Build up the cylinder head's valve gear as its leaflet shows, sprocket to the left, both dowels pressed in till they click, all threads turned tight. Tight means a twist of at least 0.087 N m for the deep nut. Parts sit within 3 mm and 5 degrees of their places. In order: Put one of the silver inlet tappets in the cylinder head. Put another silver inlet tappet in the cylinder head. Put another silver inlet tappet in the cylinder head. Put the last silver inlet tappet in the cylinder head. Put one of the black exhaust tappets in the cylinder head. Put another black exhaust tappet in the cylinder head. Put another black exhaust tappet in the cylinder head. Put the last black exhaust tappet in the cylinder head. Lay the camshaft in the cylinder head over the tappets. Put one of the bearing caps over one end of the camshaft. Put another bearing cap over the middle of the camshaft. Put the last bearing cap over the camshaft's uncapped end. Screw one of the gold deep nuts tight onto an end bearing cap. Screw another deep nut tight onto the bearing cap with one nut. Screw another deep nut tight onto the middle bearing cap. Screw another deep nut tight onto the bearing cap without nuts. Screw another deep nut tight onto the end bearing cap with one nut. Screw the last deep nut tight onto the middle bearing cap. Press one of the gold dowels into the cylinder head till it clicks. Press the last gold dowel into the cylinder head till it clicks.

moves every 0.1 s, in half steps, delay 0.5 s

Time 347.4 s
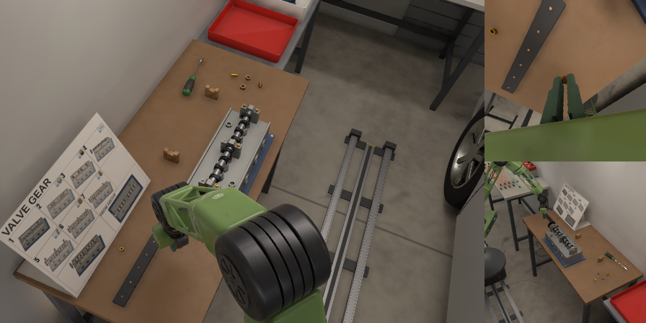C554 R482780383500600500579501562009e523635313

R519460553500434500500
R517460554502436501500
R517462554502436501500
R518464552501434498500
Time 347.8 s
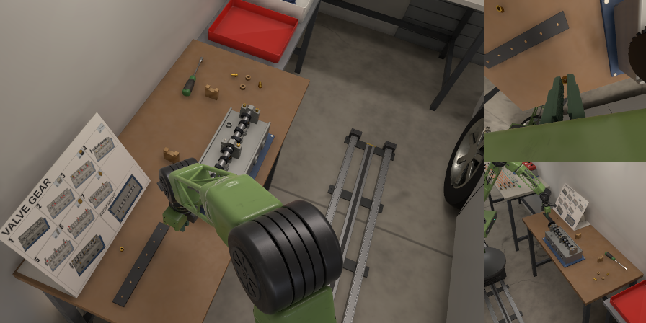C554 R486771394500600500540500592009e527635316

R518474552501434498500
R518484552500436500500
R519496553500436500500
R516502551500438500500
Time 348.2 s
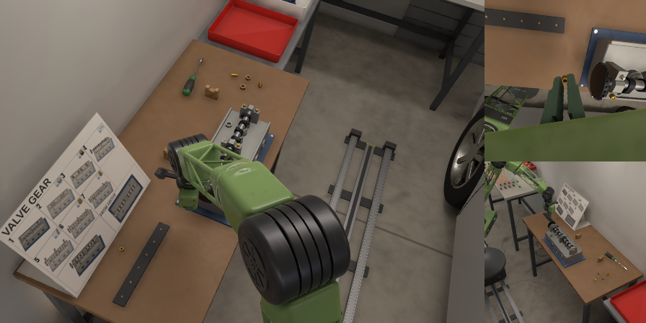C554 R489763406500600500492500600009e530636319

R514504544502444501500
R513512538502452501500
R509520525500468500500
R505526514500482500500
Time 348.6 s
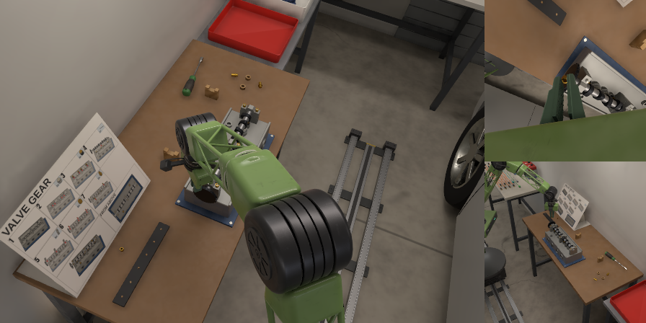C554 R494758417500600500445500584009e532639325

R501520506
R500512503
hold
hold
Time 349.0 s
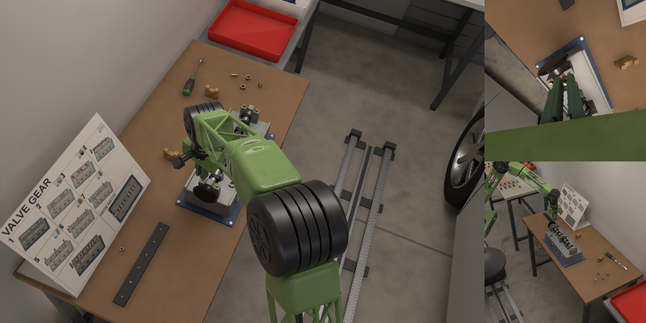C554 R497759427500600500417500556009e532643331

hold
hold
hold
R500510500
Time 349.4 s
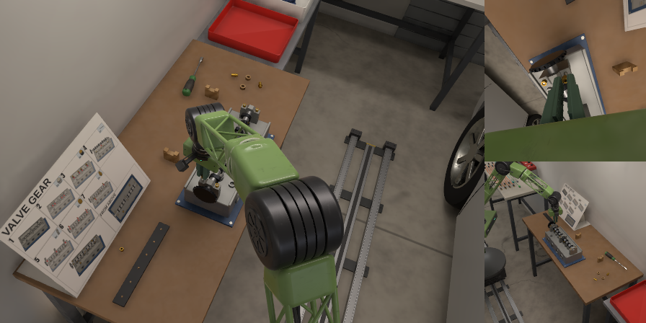C554 R497763428500600500415500552009e532644333

R502518501
R500518503
R502512501
R500510500
R500508500
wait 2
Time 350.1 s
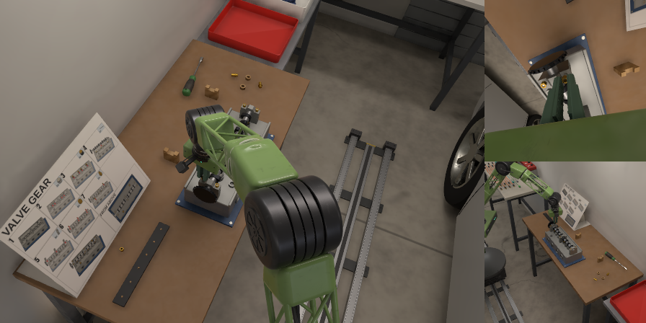C554 R497766428500600500415500552009e532645334

R501504498500534500500
R501504498500568500500
R501504498500580500500
R501504498498582499500
